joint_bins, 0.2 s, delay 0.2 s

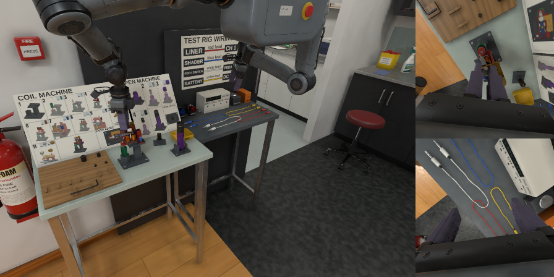R joints -10 5 -11 120 31 -99 95, 391 -218 1098, 19 8 -98, 91 -40 14, 94. L joints 3 81 -39 115 -60 -23 -12, 274 433 1060, 0 0 -100, 82 -57 0, 14. Torso joints 711. Base. Camera -601 650 1523, 70 -50 -51, -56 -83 5

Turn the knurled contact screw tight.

128 128 128 128 128 128 128 255 131 129 124 128 129 128 46 0 128 128 128 128
